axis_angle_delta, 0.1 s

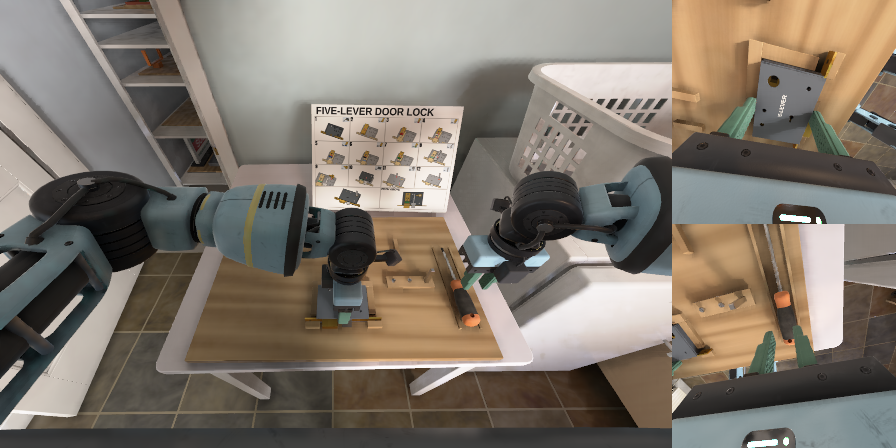R 433 -276 849, 0 0 -100, 1 -100 0, 26. L 426 -15 789, 0 4 -100, -100 -1 0, 76. Base. Head 0 48. Camera 204 0 1277, 67 0 -74, 0 -100 0

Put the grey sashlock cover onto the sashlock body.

right position: 0.0 0.0 0.0
left position: 0.0 -0.4 -0.1; rotation: 0.69 -0.71 0.15 0.1; gripper: 6.5
base: 0.0 0.0 0.0
head: 0.1 0.0
